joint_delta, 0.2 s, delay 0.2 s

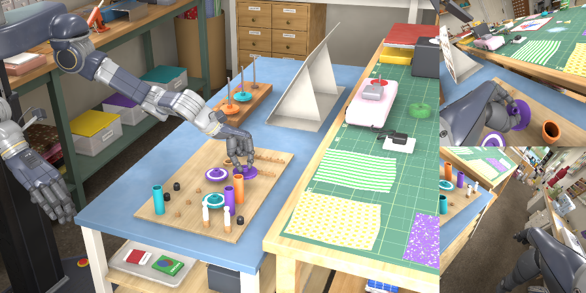R joints 43 49 -34 118 35 -115 18, 457 -258 173, 0 0 -100, 100 0 0, 96, tips 15 -12 123, 21 106 124, 4 106 125, -13 107 122, -28 104 102. L joints 20 59 -52 69 6 -92 97, 672 224 75, 31 -13 -94, -40 -92 0, 5, tips 15 -31 124, 17 -59 126, 7 -44 68, -10 -40 60, -21 -40 55. Torso joints 527. Base. Camera 1282 -827 808, -48 73 -48, 85 53 -5

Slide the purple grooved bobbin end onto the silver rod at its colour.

R501499499500499501500500 L503504498503505496499495t502485495i502515495m500500496r500500497l500500498 B500500500
